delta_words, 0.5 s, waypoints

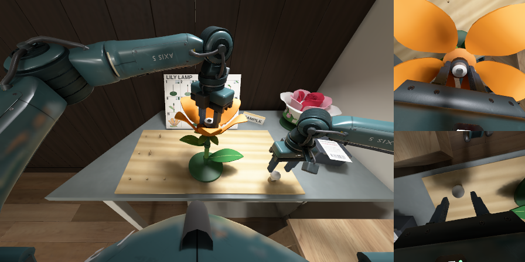R 296 416 261, 0 100 0, -100 0 -3, 52. L 37 259 323, 0 100 0, 72 0 -69, 41. Base. Head 0 42. Camera 513, 0 67 74, 100 0 0

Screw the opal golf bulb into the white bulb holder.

R right 0 L away 2 cw 66 close 8 B500500500
